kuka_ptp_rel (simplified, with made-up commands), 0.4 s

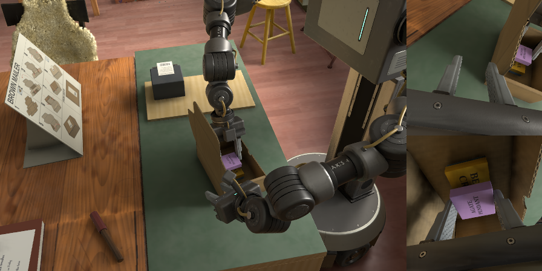R joints 86 -4 -106 67 -55 8 76, 546 92 816, 2 34 -94, -100 5 0, 52. L joints 77 35 -84 47 -56 49 31, 665 250 903, 14 -85 -51, -99 -16 0, 36. Torso joints 687. Base. Camera 924 800 1670, -28 -67 -69, -91 42 -4

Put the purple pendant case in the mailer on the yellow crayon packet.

R: PTP_REL {A1 -1.19, A2 -0.21, A3 -0.49, A4 -1.15, A5 0.75, A6 -0.28, A7 -0.96}
R: GRIP(66.3)
L: PTP_REL {A1 0.07, A2 -0.18, A3 -0.24, A4 -0.36, A5 0.04, A6 0.24, A7 -0.06}
